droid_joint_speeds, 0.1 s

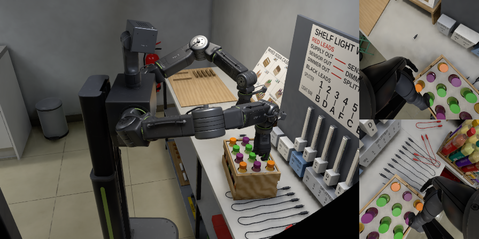R joints 117 29 -123 84 116 -75 129, 564 -131 1055, -5 59 -80, 7 -80 -60, 40, tips 12 3 98, 12 75 98, 5 36 62, -8 33 56, -18 33 50. L joints 118 25 -122 88 117 -73 147, 545 84 1055, 5 -60 -80, 6 -80 60, 40, tips 12 -3 97, 13 -75 98, 5 -37 62, -8 -34 56, -18 -33 50. Torso joints 743. Base. Camera 257 -1119 1806, -1 85 -52, 100 1 -1

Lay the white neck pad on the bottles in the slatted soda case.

done
